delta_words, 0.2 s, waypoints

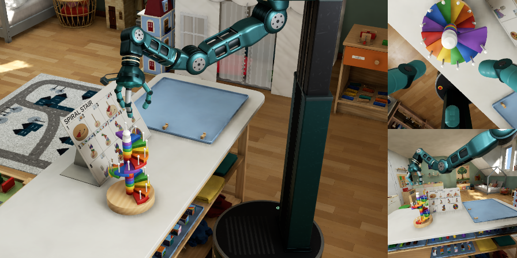R -204 933 1665, 1 100 0, 11 0 99, 69, tips 0 -43 152, 37 21 152, -38 22 152. Base. Camera 1327, 0 52 85, 100 -1 0

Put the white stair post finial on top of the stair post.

done
